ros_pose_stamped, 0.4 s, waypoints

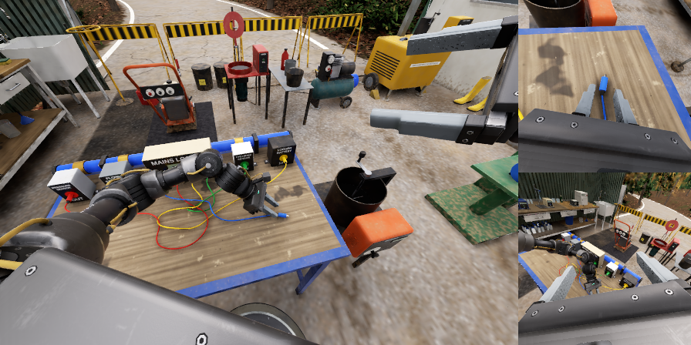R 390 -77 546, 41 87 -28, 87 -29 39, 110. L 481 66 44, 8 -70 -71, -99 -11 0, 33. Base. Head 16 48. Camera 126 22 635, 64 18 -74, 28 -96 0
right_pose: {position: {x: 0.3900, y: -0.0769, z: 0.5464}, orientation: {x: -0.573, y: -0.557, z: -0.564, w: 0.208}}
right_gripper: {position: 0.1100}
left_pose: {position: {x: 0.4806, y: 0.0663, z: 0.0439}, orientation: {x: 0.687, y: -0.617, z: 0.285, w: 0.256}}
left_gripper: {position: 0.0334}
base: {forward: 0.0000, left: 0.0000, turn_left: 0.000}
head: {pan: 0.280, tilt: 0.838}

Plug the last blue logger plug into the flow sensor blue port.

left_pose: {position: {x: 0.4838, y: 0.0413, z: 0.0184}, orientation: {x: 0.687, y: -0.617, z: 0.286, w: 0.255}}
